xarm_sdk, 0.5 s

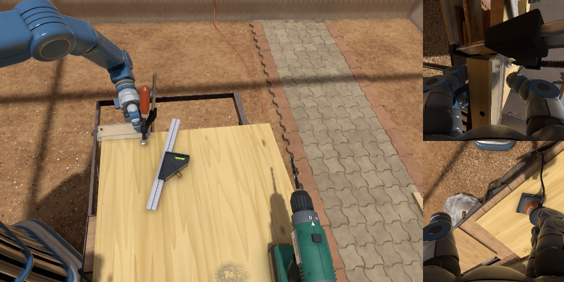R 530 20 1133, 0 0 -100, 0 100 0, 115, tips 0 -72 116, 15 70 117, -15 70 117. L 223 591 834, 77 -50 -39, 33 -21 92, 46, tips 0 29 116, 15 -39 118, -15 -38 118. Camera 675 252 1528, -28 51 -81, 81 58 8
right.set_servo_cartesian([529.8, 19.8, 1133.5, -180.0, 0.0, -180.0])
right.set_gripper_position(850)
right.move_thumb(0.0, -71.6, 115.8)
right.move_index(15.3, 70.4, 117.4)
right.move_middle(-15.3, 70.4, 117.4)
left.set_servo_cartesian([223.2, 591.2, 834.3, 112.7, 0.2, 57.1])
left.set_gripper_position(338)
left.move_thumb(0.0, 29.4, 116.4)
left.move_index(15.2, -39.0, 117.7)
left.move_middle(-15.2, -38.4, 117.7)

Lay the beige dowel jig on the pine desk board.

right.set_servo_cartesian([529.8, 19.7, 1133.5, -180.0, 0.0, -180.0])
left.set_servo_cartesian([219.8, 592.6, 835.5, 106.4, 0.1, 57.0])
left.set_gripper_position(261)
left.move_thumb(0.0, 18.6, 116.4)
left.move_index(15.2, -39.3, 117.7)
left.move_middle(-15.2, -38.1, 117.2)
